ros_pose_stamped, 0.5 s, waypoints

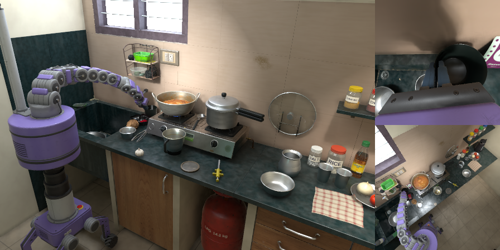R 837 -75 75, 61 9 -79, 16 -99 1, 10. Base. Camera -847 -1424 933, 79 45 -43, 50 -86 2
pose: {position: {x: 0.8367, y: -0.0750, z: 0.0753}, orientation: {x: -0.942, y: -0.079, z: -0.324, w: 0.022}}
gripper: {position: 0.0097}
base: {forward: 0.0000, left: 0.0000, turn_left: 0.000}

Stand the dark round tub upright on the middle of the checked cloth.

pose: {position: {x: 0.7915, y: -0.0764, z: 0.1435}, orientation: {x: -0.944, y: -0.074, z: -0.321, w: 0.026}}
gripper: {position: 0.0004}
base: {forward: 0.0002, left: -0.0003, turn_left: 0.000}
